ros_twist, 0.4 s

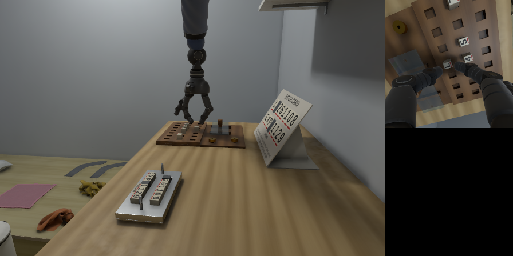R 719 -670 870, 0 1 -100, 35 94 1, 71, tips 0 -24 177, 15 20 178, -15 118 160. Base. Camera -299 -848 1122, 94 18 -27, 19 -98 -1

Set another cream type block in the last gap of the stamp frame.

twist: {linear: {x: -0.003, y: -0.002, z: -0.012}, angular: {x: 0.00, y: 0.00, z: 0.00}}
gripper: {position: 0.071}
thumb: {thumb_x: 0.000, thumb_y: 0.000, thumb_z: 0.000}
index: {index_x: 0.000, index_y: 0.000, index_z: 0.000}
middle: {middle_x: 0.000, middle_y: 0.000, middle_z: 0.000}
cmd_vel: {linear: {x: 0.000, y: 0.000}, angular: {z: 0.000}}
